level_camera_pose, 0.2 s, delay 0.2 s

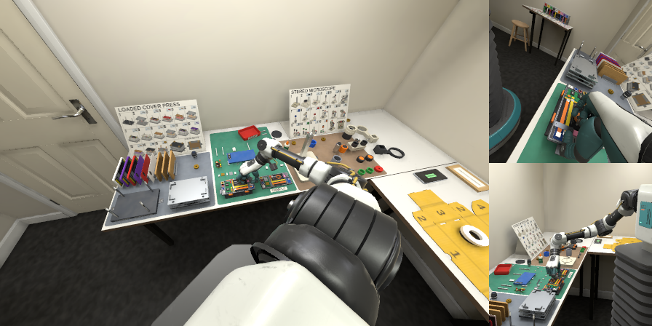R 17 681 450, -4 98 -21, -99 -6 -11, 17, tips 17 24 107, 17 69 108, 7 43 75, -10 40 66, -22 39 60. Base. Head -47 49. Camera 1504, 0 76 65, 100 0 0
R504670363496598479401494489017t500500500i500500500m500500500r500500500l500500500 B500500500 E500500

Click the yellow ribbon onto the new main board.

R506671363498598478402493481017m500500499l501500500
